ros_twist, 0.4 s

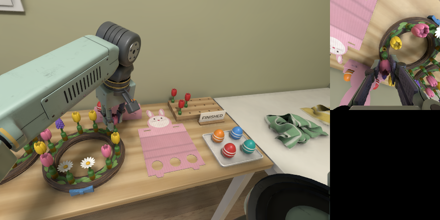R 667 -92 122, 26 -3 -97, 9 100 0, 24. Camera 311 132 455, 49 -66 -58, -77 -64 8

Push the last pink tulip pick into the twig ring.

twist: {linear: {x: 0.000, y: 0.001, z: -0.012}, angular: {x: 0.00, y: 0.00, z: 0.00}}
gripper: {position: 0.020}
